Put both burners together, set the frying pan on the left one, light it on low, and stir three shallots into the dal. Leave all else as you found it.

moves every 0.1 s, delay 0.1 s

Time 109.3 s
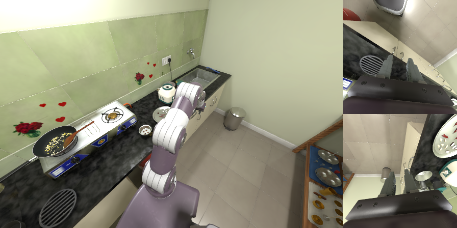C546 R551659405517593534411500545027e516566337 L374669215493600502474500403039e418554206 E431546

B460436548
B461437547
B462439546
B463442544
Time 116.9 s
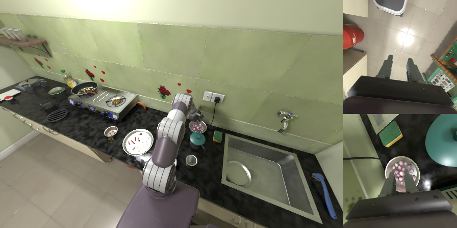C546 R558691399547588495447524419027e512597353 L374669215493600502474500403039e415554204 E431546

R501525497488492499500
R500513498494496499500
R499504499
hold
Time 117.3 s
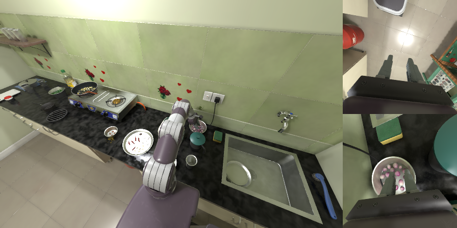C546 R558700398549586486456511411027e512606355 L374669215493600502474500403039e415554204 E431546

R500499499500500500500
hold
R500499499
R500500498501501501497
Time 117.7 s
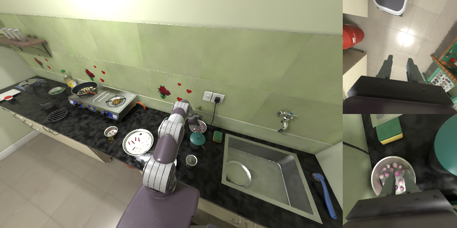C546 R558700398549586486456511411027e512607355 L374669215493600502474500403039e415554204 E431546

R498505497502504503500
R497510496503508505497
R498513496503507504500
R499513497502504503500
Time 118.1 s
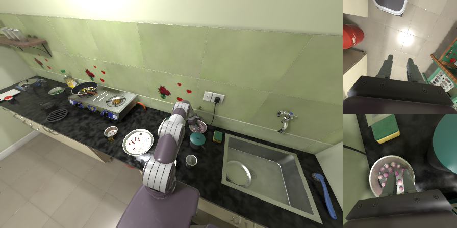C546 R558703398544588485449511415022e513609355 L374669215493600502474500403039e415554204 E431546

R500511498
R500509499
R500508499
R499509498
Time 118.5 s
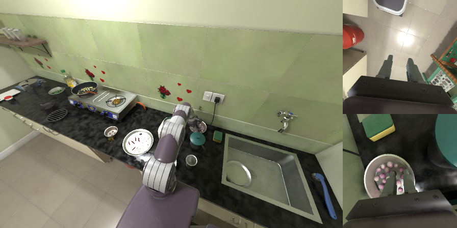C546 R557708397542589485447511416022e514613355 L374669215493600502474500403039e415554204 E431546

R500510499
R500511499
R500512499
R500512499
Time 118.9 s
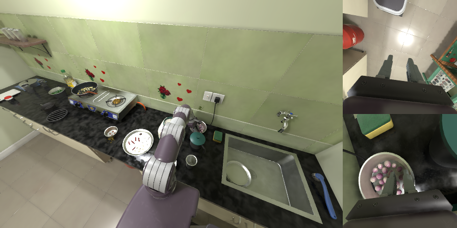C546 R557713397543589485447511416022e514618356 L374669215493600502474500403039e415554204 E431546

R500508498
hold
R500504496499500500497
hold
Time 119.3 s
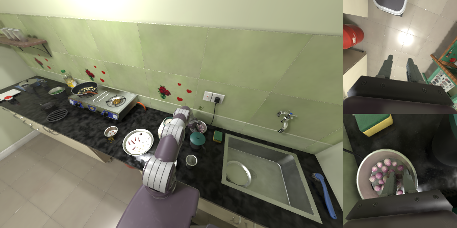C546 R558715398543589486447512416022e514619356 L374669215493600502474500403039e415554205 E431546

hold
R499504496499501501497
hold
R500504495499500501497
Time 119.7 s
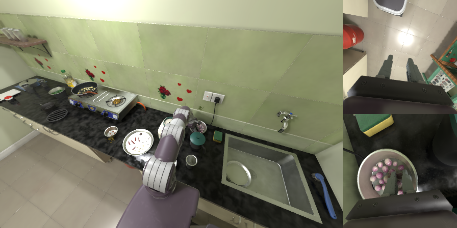C546 R558714398543589486447513416017e514620356 L374669215493600502474500403039e415554205 E431546

R500504495
R500504495498500501497
hold
hold
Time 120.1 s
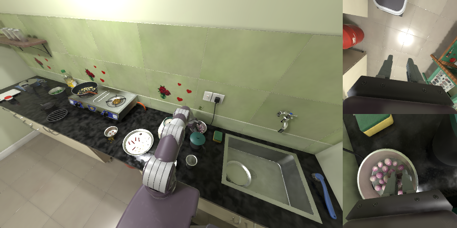C546 R558714398543589486447512416017e514620356 L374669215493600502474500403039e415554205 E431546

R500496495
R500486495
R500474497500500501497
R500465498
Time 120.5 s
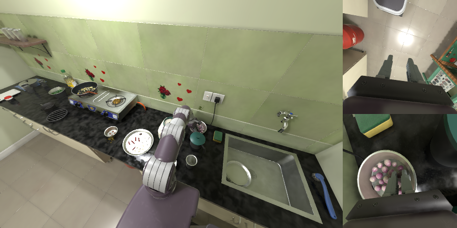C546 R557711397543589485447511416011e514613355 L374669215493600502474500404039e415554204 E431546

R500469498500500500497
R500483498
R499495499499501500497
hold
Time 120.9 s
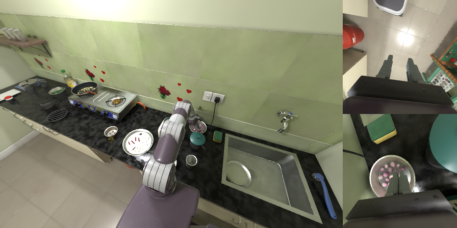C546 R557702397543589485447511416000e514607355 L374669215493600502474500403039e415554205 E431546

R500499500500500500500
hold
hold
R500499499500500500530
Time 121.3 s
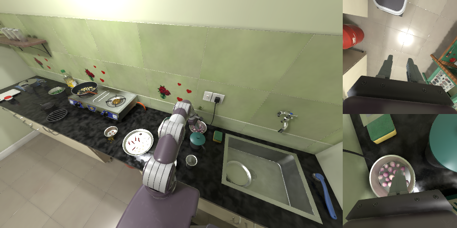C546 R557702397543589485447511416000e514607355 L374669215493600502474500404039e415554204 E431546

R500499499
hold
hold
hold
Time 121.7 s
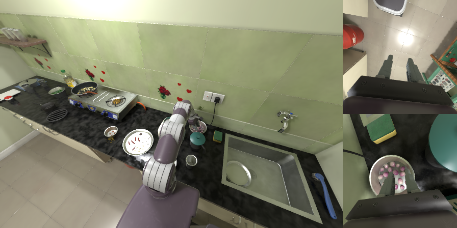C546 R557702397543589485447511416030e514607355 L374669215493600502474500403039e415554204 E431546

hold
R499501503499496498497
R498504507497491496500
R497505509495488495497
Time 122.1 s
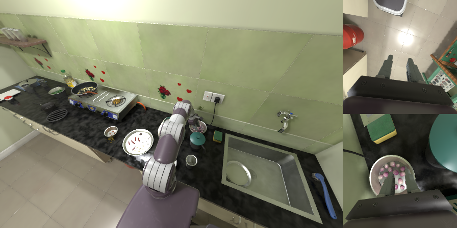C546 R557702398545588485450511414027e512609356 L374669215493600502474500403039e415554204 E431546

R497505509494487495500
R498505508495488495500
R498504506496491495500
R499501503498495497500
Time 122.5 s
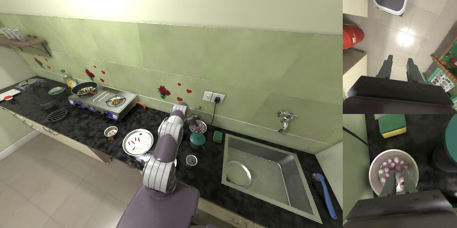C546 R556705402553584487466506406024e509614357 L374669215493600502474500403039e415554204 E431546

hold
R500499499500499500497
R500499499500500500497
hold
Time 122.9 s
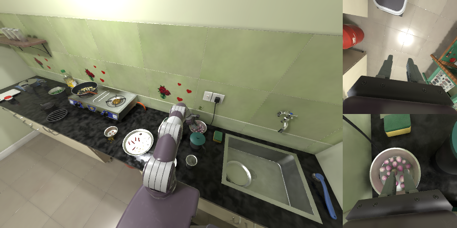C546 R556705403555583487469505405021e508615357 L374669215493600502474500403039e415554204 E431546

hold
hold
R501506499
R501513499501499500500
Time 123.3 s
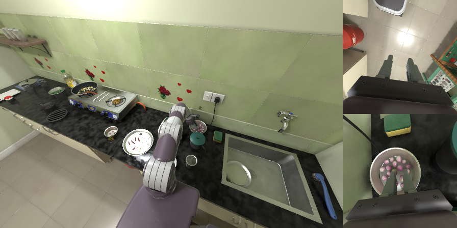C546 R556705403555583487469506405021e509616357 L374669215493600502474500403039e415554204 E431546

R501516499
R500515499
R500513499
R500510499
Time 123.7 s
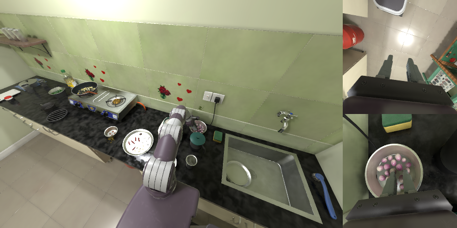C546 R556712403555583488470506405021e509622357 L374669215493600502474500403039e415554204 E431546

R500509499
R500508499
R500505499
R500505499500500501497
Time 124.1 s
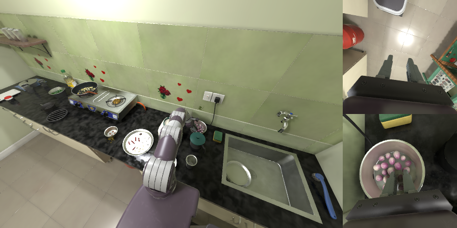C546 R556715403555582488470506405021e509626357 L374669215493600502474500403039e415554205 E431546

R500505499500500501500
R501505499500500501497
hold
R501505499501500501497
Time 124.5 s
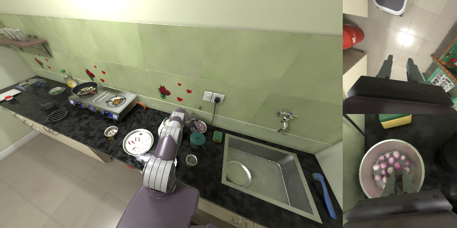C546 R556715403555582487469505405019e509627358 L374669216493600502474500403039e415554205 E431546

hold
hold
hold
hold
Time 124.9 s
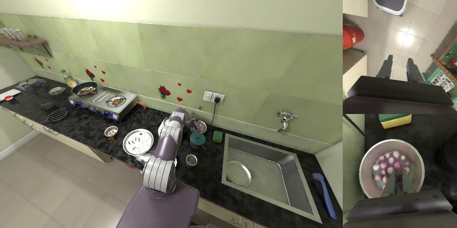C546 R556715403555582487469506405019e509627358 L374669216493600502474500403039e415554205 E431546

hold
hold
hold
hold
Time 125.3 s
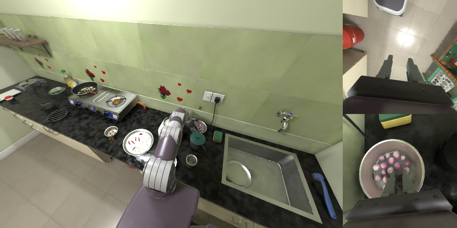C546 R556715403555582487469506405019e509627358 L374669215493600502474500403039e415554205 E431546

hold
hold
hold
hold
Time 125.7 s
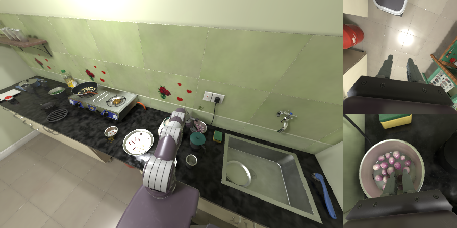C546 R556715403555582487469506405019e509627358 L374669215493600502474500403039e415554205 E431546

hold
hold
hold
hold
